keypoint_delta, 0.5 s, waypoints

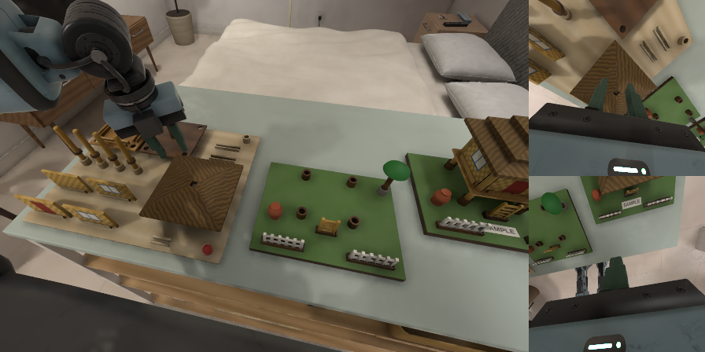R 404 186 148, 1 100 0, 98 -1 -21, 0. L -184 322 331, 10 99 10, 94 -12 33, 32. Base. Head 12 51. Camera 465, 0 78 63, 100 0 0

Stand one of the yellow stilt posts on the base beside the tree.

R500500500496500501504500499 L388485529500501503495491560 B500500500
